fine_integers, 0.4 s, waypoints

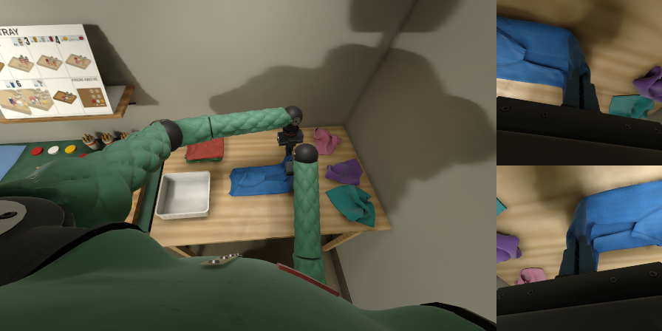R 614 -89 917, 18 -1 -98, -32 94 -7, 3. L 736 -45 918, -15 -13 -98, 34 -94 7, 3. Base. Camera 131 20 1678, 53 12 -84, 23 -97 0
61378,-8942,91684,-4955,29196,-647,344,73590,-4530,91756,29822,5140,-2553,331,0,0,0

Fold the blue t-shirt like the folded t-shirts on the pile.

61417,-9187,91596,-4949,29195,-622,0,73674,-4646,91756,29830,5140,-2542,0,-1,6,5
